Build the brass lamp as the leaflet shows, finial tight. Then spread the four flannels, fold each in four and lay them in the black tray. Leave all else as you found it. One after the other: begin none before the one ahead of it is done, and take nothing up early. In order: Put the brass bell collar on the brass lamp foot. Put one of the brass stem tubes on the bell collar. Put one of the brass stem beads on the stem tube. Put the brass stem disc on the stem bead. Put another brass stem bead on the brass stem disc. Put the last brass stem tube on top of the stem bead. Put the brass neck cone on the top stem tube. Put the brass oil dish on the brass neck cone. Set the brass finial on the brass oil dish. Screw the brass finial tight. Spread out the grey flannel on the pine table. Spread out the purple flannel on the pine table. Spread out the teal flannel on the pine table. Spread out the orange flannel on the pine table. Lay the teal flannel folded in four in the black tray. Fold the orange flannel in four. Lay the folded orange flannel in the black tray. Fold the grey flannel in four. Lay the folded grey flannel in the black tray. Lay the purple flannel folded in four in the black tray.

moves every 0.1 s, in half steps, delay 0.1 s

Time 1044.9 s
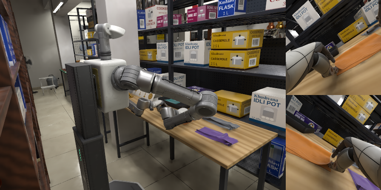C516 R571642555543584533571446545015t515529634i516573635m507547579r489543570e572578458 L537642601548584526429554455016t515472634i516426635m507453579r489456570e433608639

R494498496i500499500m499500501 L497498497m500500501
R495498498 L497498497
R495498498m500500501 L497498497
hold
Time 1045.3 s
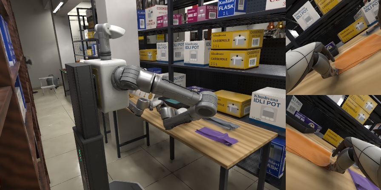C516 R570642554543584533571446545016t515528634i517573635m506547580r489543571e572578458 L537642600548584525429554455016t515472634i517427635m507453580r489457571e433608639

L497498499
R497498499
hold
L497498499
R494498496e501496504 L494498496
R489498494e501498504 L489498494
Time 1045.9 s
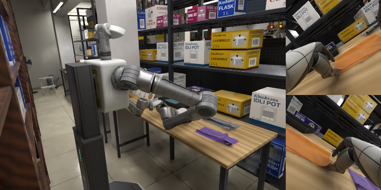C516 R570642554543584533571446545016t515528634i517573635m507547580r489543571e572578458 L537642600548584525429554455016t515472634i517427635m507453580r489457571e433608639

R481498490e499504498 L483500490
R477500485e496510495 L478500487
R474498484e497508493 L477496485498500501500
R474496482e498506494 L480490487497500503500
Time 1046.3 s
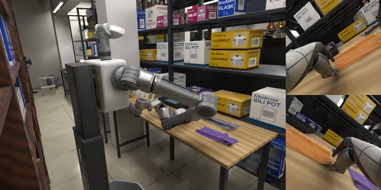C516 R566642551543584533571446545016t515528634i517573635m507547580r489543571e572580457 L533642598548584525429554455016t515472634i517427635m507453580r489457571e431610638

R477490485497500503500 L482484488496500506500
R480482488495500509500 L484478491495500509500
R484474491496500510500 L489474494494500511500
R486472493494500511500 L494472496494500511500e516486509
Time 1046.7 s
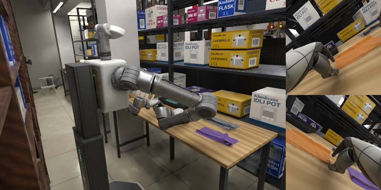C516 R561640548539586532573450547016t515528634i517573635m507547580r489543571e572578455 L529639595544587522427549453016t515472634i517427635m507453580r489457571e431609639

R494470496490500513500 L499470498492500512500e520480512
R500468500491500514500 L503470503491500514500e522480513
R503466503491500514500 L504470505491500516500e524480512
R503468501490500517500 L506468504491500514500e526480511
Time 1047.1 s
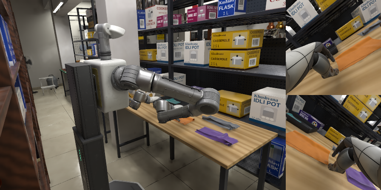C516 R560634548530592526578461549016t515528634i517573635m507547580r489543571e575571454 L529633595535592516422538450016t515472634i517427635m507453580r489457571e435605641

R503466503490500517500 L505468502489500515500e526478511
R503466503489500515500 L505468502491500514500e528478511
R503470503491500514500 L504472505493498514500
R500478500494500511500 L503480503494500511500
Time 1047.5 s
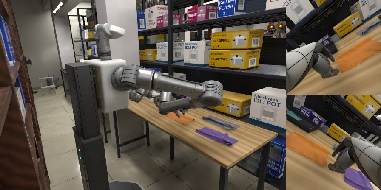C516 R561627548519597518581474552016t515528634i517573635m507547580r489543571e577561454 L530627596524597509419525448016t515472634i517427635m507453580r489457571e441601644

R500486500496500506500 L502486499
hold
hold
R497498499
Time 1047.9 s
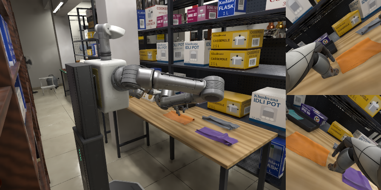C516 R561625548515598516582479553016t515528634i517573635m507547580r489543571e577559454 L531625596520598507418521447016t515472634i517427635m507453580r489457571e442599644

hold
hold
R496500501 L497500499
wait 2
R503498501500492500500t500498500i500502500 L500500500501506502500t500502500i500498500
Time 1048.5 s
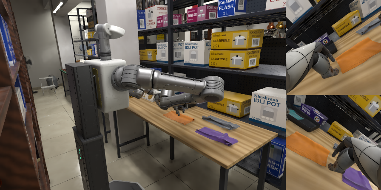C516 R561625548515598516582479553016t515528634i517573635m507547580r489543571e577559454 L531625596520598507418521447016t515472634i517427635m507453580r489457571e442600644

R507498506498484501500 L500500500503514501500t499505500i500495500
R511500511497478503500t500498500e501470487 L504500499505522502500t499507500i500493500
R512502515497472503500e502462484 L506502498507528502500
R515502516497468503500 L506502500507530502500
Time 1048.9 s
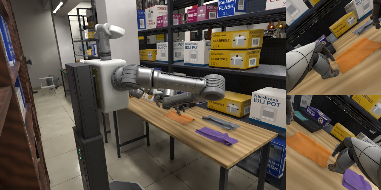C516 R563625550511598516575481563019t515526634i517575635m507547580r489543571e578553451 L532625596520598508411521459024t514477634i517421635m507453580r489457571e440595647

R515500516498468505500 L504500499507532502500
R517498515500468504500 L504500499508532503500
R517500515499468503500 L506500498508530503500e494462524
R517500515497468503500 L506500498507530502500
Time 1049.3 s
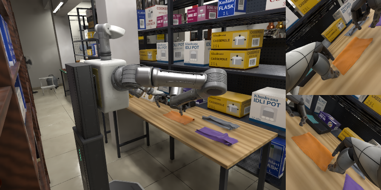C516 R566626554505599515558485580019t515526634i517575635m507547580r489543571e577547448 L533626596519598509404521482026t514479634i517420635m507453580r489457571e438588652

R516500518497468503500 L504502500507532502500
R516502518498468505500 L504502500506532504500
R515500516498470505500 L506500498506530504500
R515500516499470503500 L506500498507530502500
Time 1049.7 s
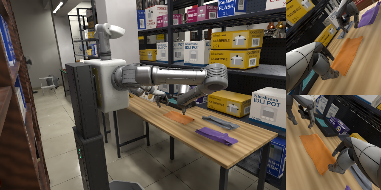C516 R570627558498599513537488592019t515526634i517575635m507547580r489543571e578541450 L535627596519598510402519507026t514479634i517420635m507453580r489457571e438581656

R516500518499468503500 L506502498507532502500
R516500518497468503500 L506500500507532502500
R516500518497470503500 L504500500506530504500e512454515
R513502516497470503500 L504502499506530504500
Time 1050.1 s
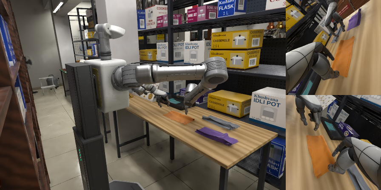C516 R573627562493599511514491599019t515526634i517575635m507547580r489543571e579533457 L536627595520597511406516531026t514479634i517420635m507453580r489457571e439573659

R515500516497468503500 L506500498508532503500
R515500516497468503500 L506500498508532503500
R516500518497468503500 L506500498507530502500
R516500518497470503500e495476579 L504502499506530504500
